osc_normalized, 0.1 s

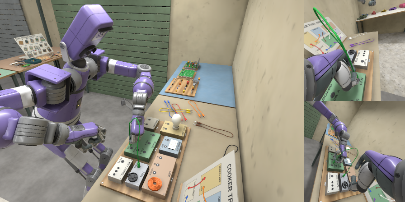R 342 -362 239, 22 21 -95, 63 71 30, 14, tips 18 27 106, 17 67 107, 6 44 75, -10 40 66. L 401 -164 80, -28 -14 -95, -42 91 0, 0, tips 17 -36 107, 19 -53 109, 7 -45 63, -11 -43 56. Base. Camera 622 -775 694, -16 85 -50, 98 19 1

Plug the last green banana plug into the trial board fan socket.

[0.000, 0.000, 0.000, 0.000, 0.000, 0.000, 0.71, 0.000, 0.000, 0.000, 0.000, 0.000, 0.000, 0.000, 0.000, 0.000, 0.000, 0.000, 0.000, 0.002, -0.001, -0.001, -0.018, -0.027, 0.002, 1.00, 0.000, 0.000, 0.000, 0.000, 0.000, 0.000, 0.000, 0.000, 0.000, 0.000, 0.000, 0.000, 0.000, 0.000, 0.000]
